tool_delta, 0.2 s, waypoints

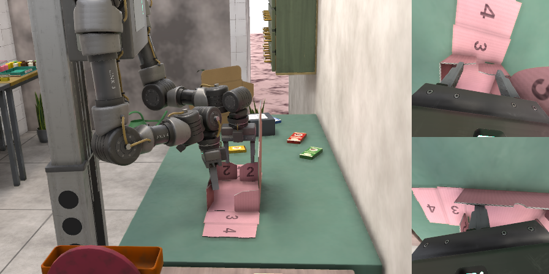R 3 589 1376, 10 99 -8, -13 10 99, 0. L 90 572 1553, 2 100 5, 99 -2 -13, 73. Base. Camera 654, -1 30 95, 100 4 0

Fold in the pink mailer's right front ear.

R497495488498497504501 L502498511502500500501 B500500500
